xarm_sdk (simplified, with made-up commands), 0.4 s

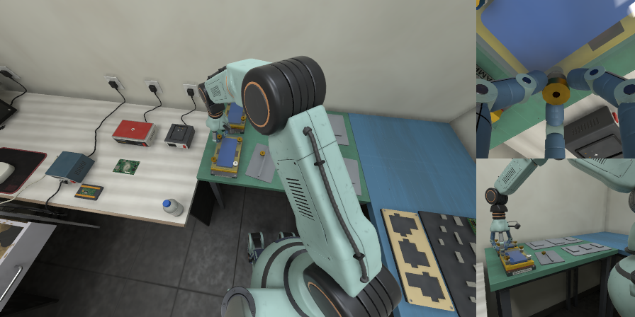R 501 296 890, 0 0 -100, -24 97 0, 23, tips 0 -17 146, 17 10 146, -19 10 146. Base. Camera 38 209 1503, 49 0 -87, -1 -100 0
arm.set_servo_cartesian([501.5, 295.6, 890.2, 180.0, -0.1, -166.0])
arm.set_gripper_position(135)
arm.move_thumb(0.0, -16.8, 145.6)
arm.move_index(17.2, 10.3, 146.0)
arm.move_middle(-18.6, 9.7, 145.9)
base.move(0.0, 0.0, 0.0)

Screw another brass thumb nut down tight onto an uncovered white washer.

arm.set_servo_cartesian([502.4, 296.3, 890.3, 180.0, -0.1, -112.0])
arm.set_gripper_position(123)
arm.move_thumb(0.0, -14.3, 144.6)
arm.move_index(17.1, 10.6, 145.8)
arm.move_middle(-18.7, 10.2, 145.8)
base.move(0.0, 0.1, 0.0)
